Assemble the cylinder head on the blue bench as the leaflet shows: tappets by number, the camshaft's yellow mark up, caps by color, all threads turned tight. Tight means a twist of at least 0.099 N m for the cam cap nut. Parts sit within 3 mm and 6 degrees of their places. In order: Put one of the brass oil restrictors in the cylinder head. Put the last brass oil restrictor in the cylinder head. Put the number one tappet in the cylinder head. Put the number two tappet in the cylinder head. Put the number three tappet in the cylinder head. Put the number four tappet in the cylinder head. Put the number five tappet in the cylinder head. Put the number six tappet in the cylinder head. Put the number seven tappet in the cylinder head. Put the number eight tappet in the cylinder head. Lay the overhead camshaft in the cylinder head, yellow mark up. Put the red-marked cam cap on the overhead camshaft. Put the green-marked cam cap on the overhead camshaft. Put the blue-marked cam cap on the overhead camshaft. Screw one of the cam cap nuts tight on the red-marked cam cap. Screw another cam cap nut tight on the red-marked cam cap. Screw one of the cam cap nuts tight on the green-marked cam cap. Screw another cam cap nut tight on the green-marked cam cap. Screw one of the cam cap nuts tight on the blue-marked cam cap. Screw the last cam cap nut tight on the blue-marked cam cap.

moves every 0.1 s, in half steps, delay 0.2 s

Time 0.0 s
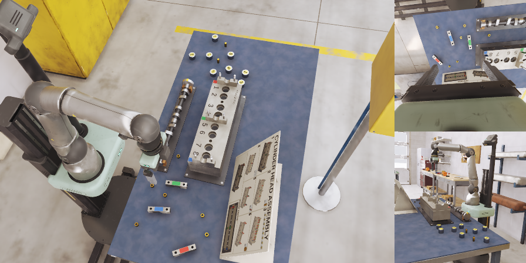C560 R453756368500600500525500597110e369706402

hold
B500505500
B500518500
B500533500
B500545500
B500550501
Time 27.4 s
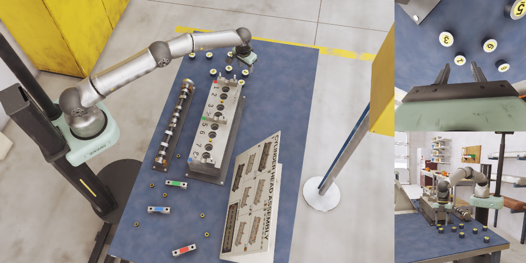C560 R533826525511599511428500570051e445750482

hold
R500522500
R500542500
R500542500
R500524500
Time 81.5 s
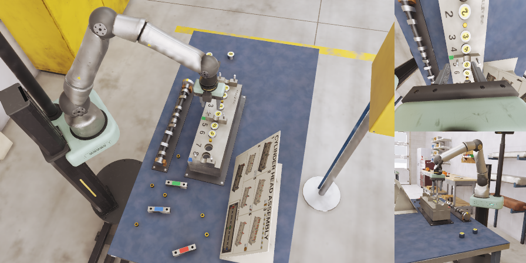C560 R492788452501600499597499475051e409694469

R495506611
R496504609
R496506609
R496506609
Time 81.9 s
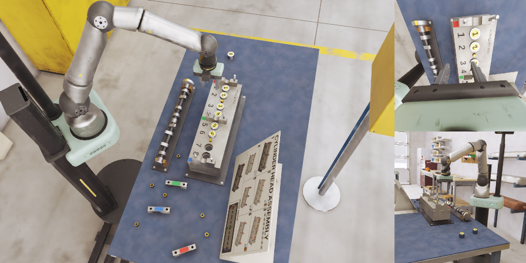C560 R491789477501600499597499475051e407696478

R496504609
R496506609
R496506609
R495508608
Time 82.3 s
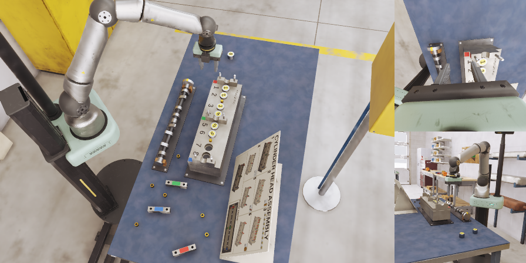C560 R491790501501600499597499475051e407701488

R495512607
R497520607
R498532606
R496544600
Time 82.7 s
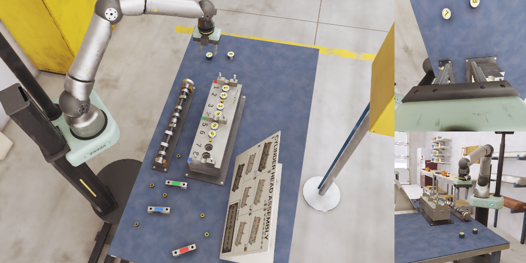C560 R490792525501600499597499475051e408709498

R497558590
R497572576502500501500
R499584557
R501588540
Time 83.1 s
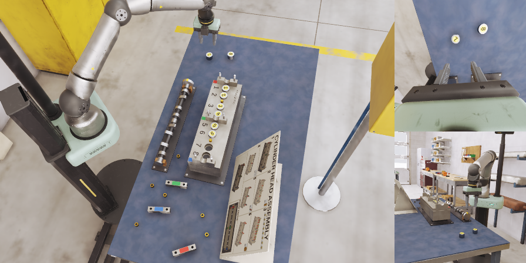C560 R489803547500600499597500475051e412722508

R500578522
R499564511
R501544503
R500528500
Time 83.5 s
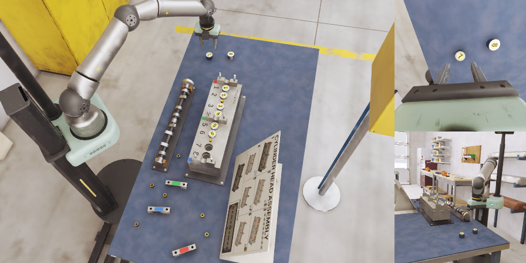C560 R489821555500600499597500475051e415733512

R500512500
hold
hold
hold
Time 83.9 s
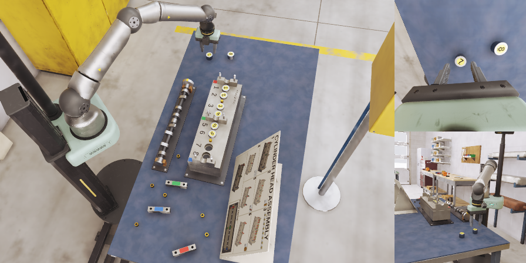C560 R489826555500600500597500475051e416735513

hold
R501520498
R503540499
R502540501
R501524503
R500510500
